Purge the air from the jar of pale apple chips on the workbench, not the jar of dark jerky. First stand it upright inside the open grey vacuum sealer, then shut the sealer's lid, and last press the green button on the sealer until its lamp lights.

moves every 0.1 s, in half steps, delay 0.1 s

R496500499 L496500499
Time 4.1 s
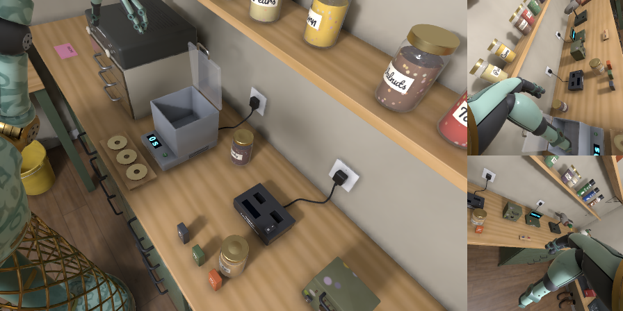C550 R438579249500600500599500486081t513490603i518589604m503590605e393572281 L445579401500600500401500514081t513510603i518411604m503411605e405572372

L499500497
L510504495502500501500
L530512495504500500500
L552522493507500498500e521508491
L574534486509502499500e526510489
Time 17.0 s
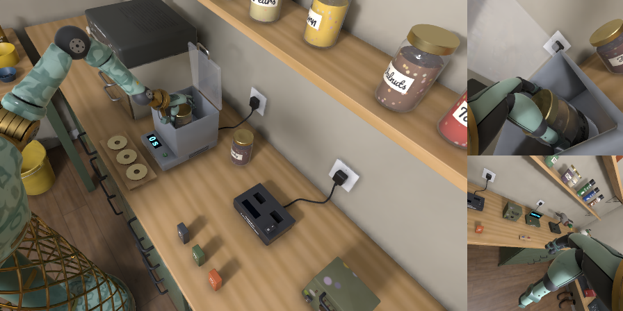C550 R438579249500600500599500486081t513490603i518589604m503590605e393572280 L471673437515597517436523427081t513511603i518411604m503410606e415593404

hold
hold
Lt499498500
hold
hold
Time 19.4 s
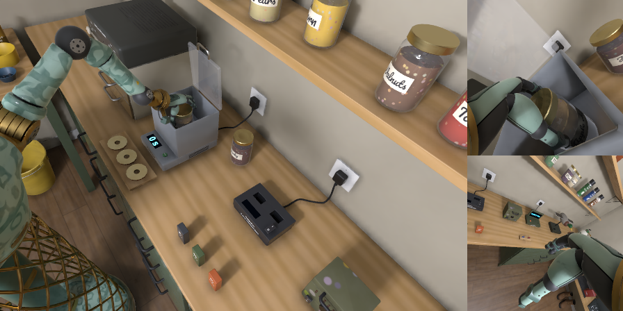C550 R438579249500600500599500486081t513490603i518589604m503590605e393572280 L471673437515597517436523426081t513507603i518411604m503410606e415593404

hold
hold
hold
hold
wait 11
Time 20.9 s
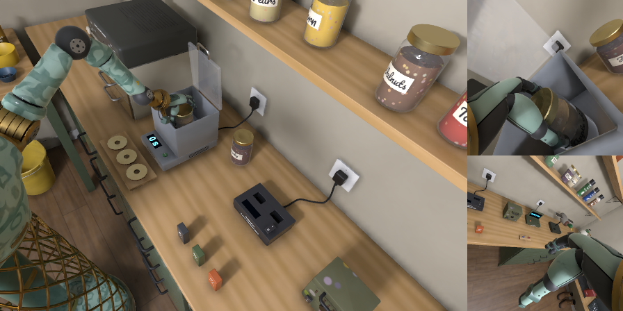C550 R438579249500600500599500486081t513490603i518589604m503590605e393572281 L471673437515597517436523426081t513507603i518411604m503410606e415593404

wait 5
Li500501500
hold
Lt500499500
hold
Li500499500
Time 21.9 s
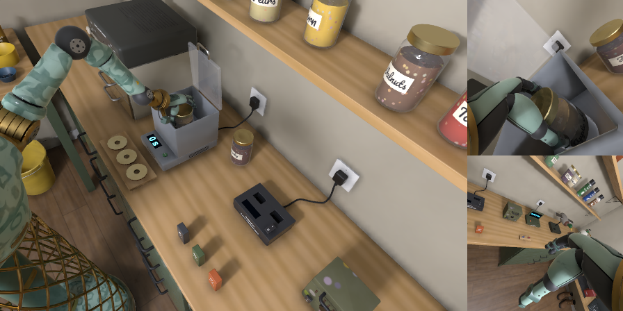C550 R438578249500600500599500486081t513490603i518589604m503590605e393572281 L471673437515597517436523426081t513507603i518412604m503410606e415593404

hold
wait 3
Li500501500
hold
Li500501500
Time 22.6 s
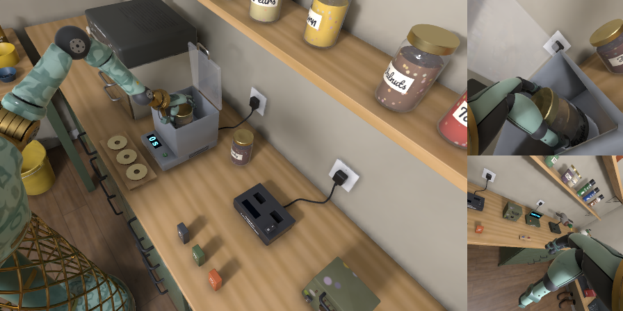C550 R438579249500600500599500486081t513490603i518589604m503590605e393572280 L471673437515597517436523427081t513507603i518411604m503410606e415593404

hold
hold
Li500499500
hold
hold
hold
Li500501500
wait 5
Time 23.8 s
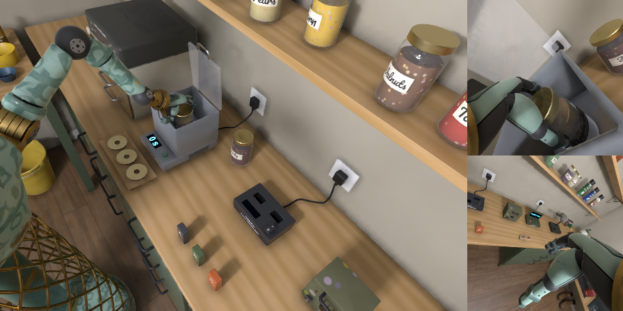C550 R438579249500600500599500486081t513490603i518589604m503590605e393572280 L471673437515597517436523426081t513507603i518411604m503410606e415593404

hold
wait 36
L496476499e505484481
L496452499t499492503i500507501m500504499
L497430497t499494502i500517501m500512499
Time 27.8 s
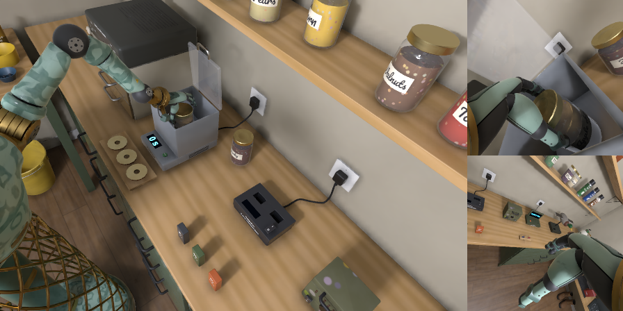C550 R438578249500600500599500486081t513490603i518589604m503590605e393572281 L471670437515597517436523426081t513507603i518411604m503410606e415591402

L496416499501500498500t500496501m500512500
L498406499503502497500t500500499i500513500m500513500
L497404501506502496500t500502499i500513500m500512500
L497404501506502496500t500502500i500511500m500512500
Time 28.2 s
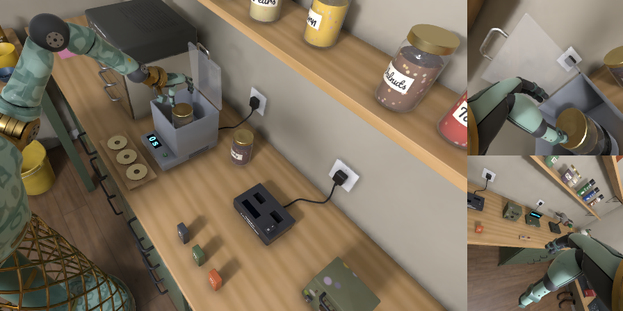C550 R438579249500600500599500486081t513490603i518589604m503590605e393572281 L471651437517597519436525427062t513502604i518430605m503425605e412581391

L499404502504502495500i500505500m500512500
L501402503506502496500i500503500m500505500e519496430
L503404503506502496500m500505500
L507406509507502494500t500491501i500504500m500501500
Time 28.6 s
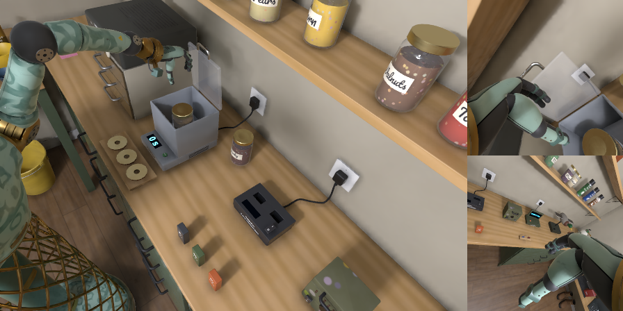C550 R438579249500600500599500486081t513490603i518589604m503590605e393572281 L472629438520595522436530430054t513504604i518438605m503437605e414576374

L517412517507502494500t500497500i500501500m500502500
L533434532507502492500t500490500
L550462543507502492500t500491499
L548504542507502494500t500490499
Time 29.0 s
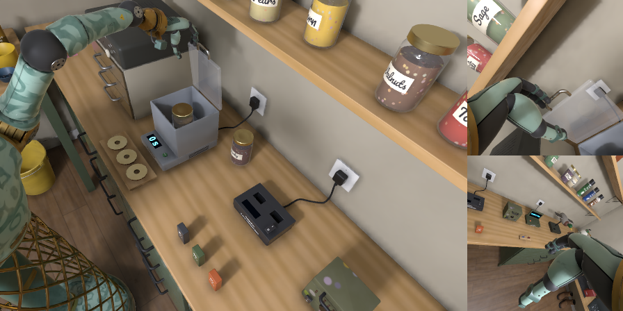C550 R438579249500600500599500486081t513490603i518589604m503590605e393572281 L478612444525593526436537432044t513496605i518440605m503439605e418579372

L537542532507502494500t500488500
L521554517t500491499i500506499m500503499
L505552504t501481497i499513497m500507498
L496540499t500499500i500499500m500500501
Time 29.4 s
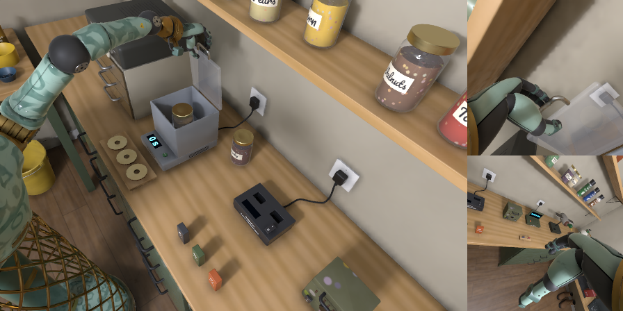C550 R439579249500600500599500486081t513490603i518589604m503590605e393572281 L486620450528592529436540434029t513483604i518443605m504441605e424585380

L495528496t500501501i500494501m500497501
L494516498m500496501
hold
hold
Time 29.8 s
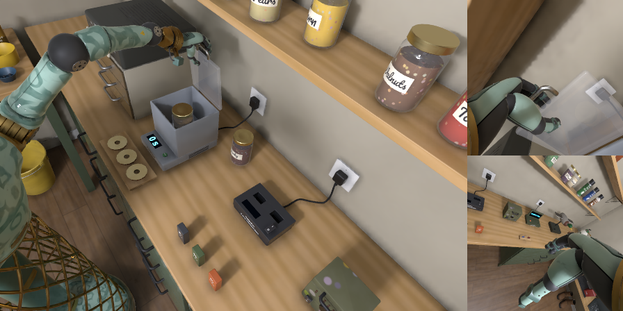C550 R438578249500600500599500486081t513490603i518589604m503590605e393572281 L486625450528591529437541434029t513481604i518440605m503440605e423585381

hold
L487502489
L474502479501498498500
L458502471503494497500
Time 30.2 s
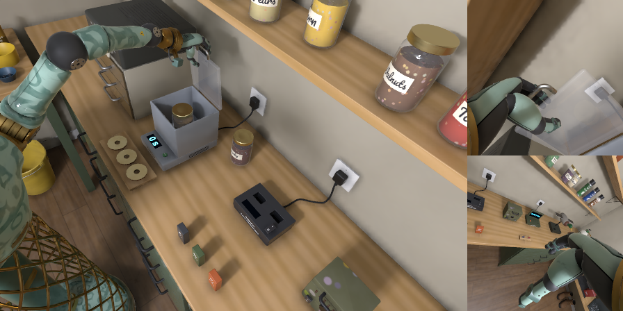C550 R439579249500600500599500486081t513490603i518589604m503590605e393572281 L485626449528591529437541434030t513482605i518440605m503439605e422584381

L444508463504490495500
L432520454504486495500e425462516
L427532450506486496500e430474520
L431544451508486497500e457486511
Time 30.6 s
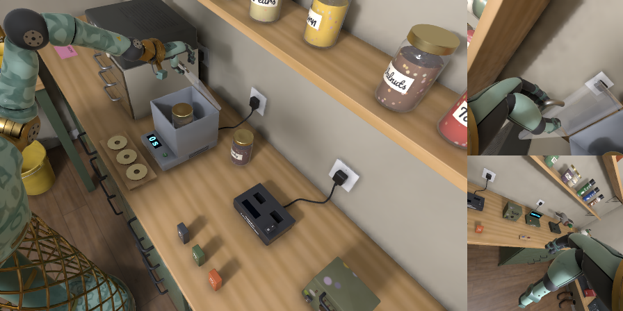C550 R438578249500600500599500486081t513490603i518589604m503590605e393572281 L472629441529589535444545431030t513482605i518440605m503439605e408575382

L438554454508486497500e488496497
L448562458506486496500e511504500
L454564465506488496500t500502500i500498500m500498500e526512510
L461564474505488498500
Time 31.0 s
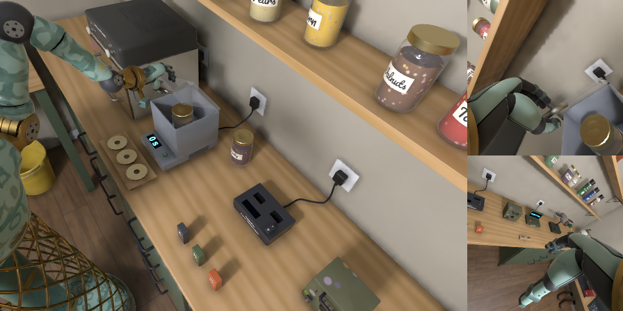C550 R438579249500600500599500486081t513490603i518589604m503590605e393572280 L460641431528586543453552429030t513482605i518439605m503439605e402573384

L468562479503488497500t500503500i500497500m500498500
L472558485503490497500t500503500
L477554489505492498500m500498500e552542527
L485550490505494498500t500502499e544548536
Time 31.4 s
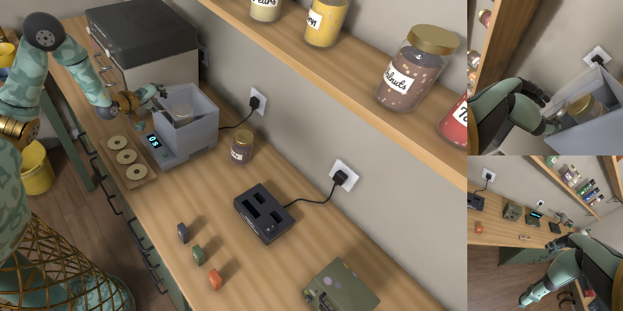C550 R438579249500600500599500486081t513490603i518589604m503590605e393572281 L454654427527583549460556427037t513486605i518436605m503437605e411579389

L490544494503494499500m500499500e531548540
L494538498e520544538
L496532499t500499500e512540535
L497532501e508534529
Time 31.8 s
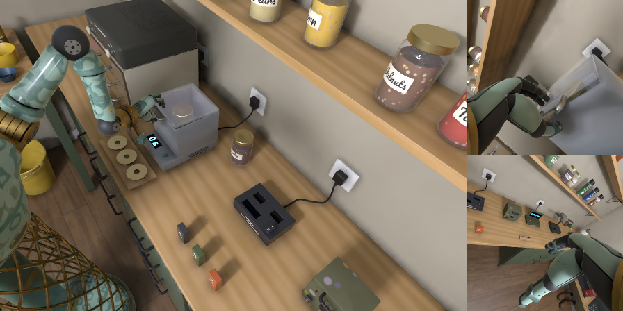C550 R438579248500600500599500486081t513490603i518589604m503590605e393572281 L452662426526581552463559428042t513487604i518434605m503432605e418589397

L500534506m500507500e506530522
L503530510i500507500m500511500
Li500509500m500513500
L502522512i500510500m500514500
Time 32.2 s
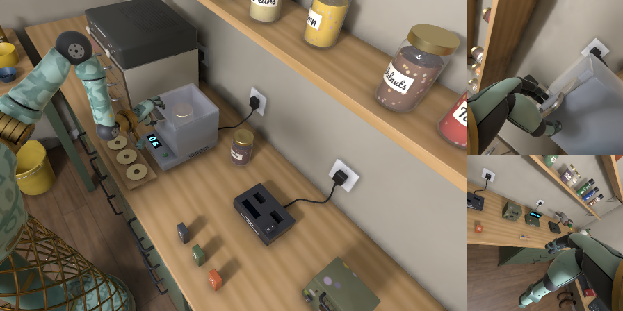C550 R437579247500600500599500486081t513490603i518589604m503590605e393572281 L452664425527580554464560429045t513486604i518430605m503427605e419594401

Li500511499m500516499
Li500512499m500517499
Li500512499m500518499
Li500513499m500519498
Li500513499m500520498
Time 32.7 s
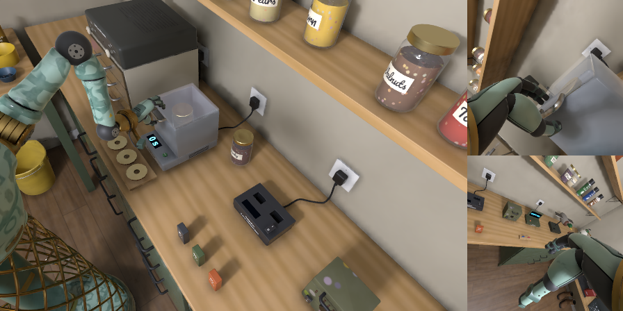C550 R437579248500600500599500486081t513490603i518589604m503590605e393572282 L452664425528579554464561429043t513486604i518432606m503430606e419594401

L502520507i500513498m501521497
L500508506i499514498m501521497e480496514
L500498500m501521496e472490517
L497490486m500520495
L497484464m500517495
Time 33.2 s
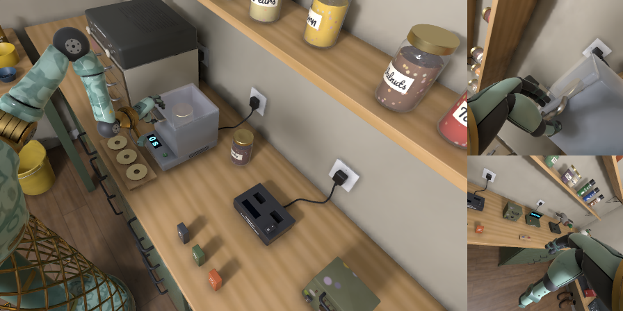C550 R438579249500600500599500486081t513490603i518589604m503590605e393573281 L452663426526580553464559428036t513486604i517439605m504436606e416593403

L498482445495498502500i500501500m500512496
R493500491 L500482434493496502500i501493501m500499500
L505486427490496505500i501491501m500487503
L505504433484494507500i501492501m500485503
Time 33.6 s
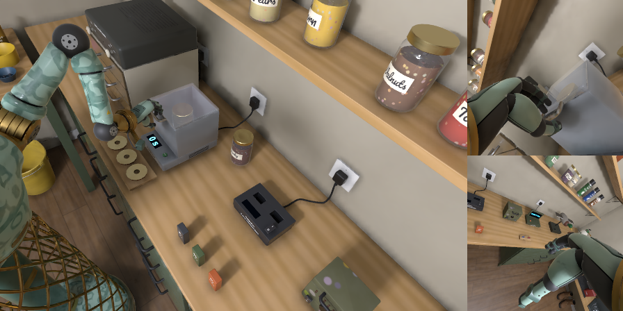C550 R438579249500600500599500486081t513490603i518589604m503590605e393572280 L453659416524583550464556425026t513486604i517444604m504451602e417589399

R497500503 L496534445479490509500
L487560461477490510500
L481576482477490508500
L479580498481492505500
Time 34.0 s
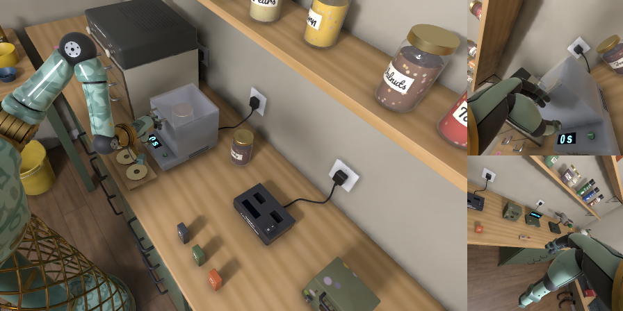C550 R438578249500600500599500486081t513490603i518589604m503590605e393572281 L452666403516591539466542416037t513486604i518436605m504437605e423592394

L480570507488494504500
L482556508492496503500e515546517
L486542508495498502500e505544526
L491526505497498501500e503532520
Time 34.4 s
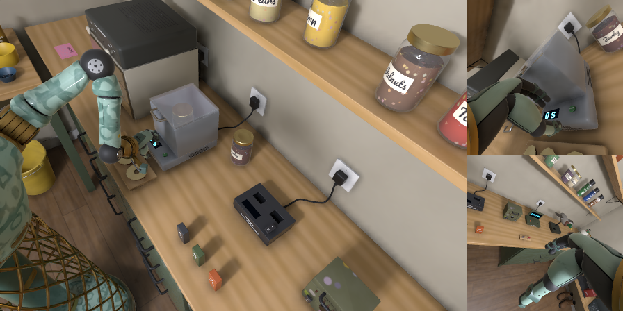C550 R438578249500600500599500486081t513490603i518589604m503590605e393572281 L448682404510595530469532411037t513486604i518436605m504436605e429603397

L495510502
hold
hold
hold
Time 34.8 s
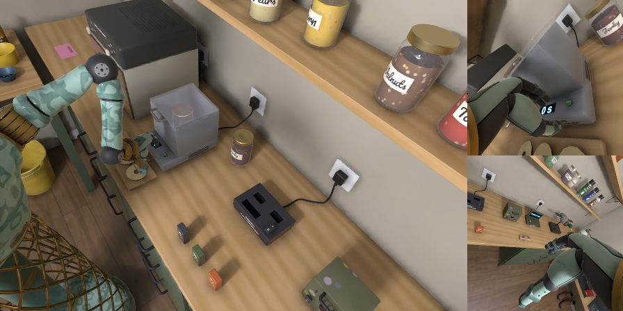C550 R438578249500600500599500486081t513490603i518589604m503590605e393572281 L448686405510595529470531410037t513486604i518436605m504436605e429607400

hold
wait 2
L499498497
hold
hold
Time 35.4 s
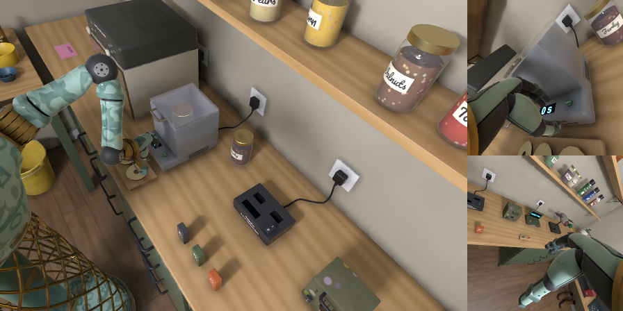C550 R438578249500600500599500486081t513490603i518589604m503590605e393572281 L448685404509595529469531410037t513486604i518436605m504436605e429607400

hold
Lt503498501i500497500m500499500
Lt522487499i500487500m499490502
Lt540469489i502463491m499469501
Lt541453475i504454482m500452493
Lt521445464i503462480m500452484
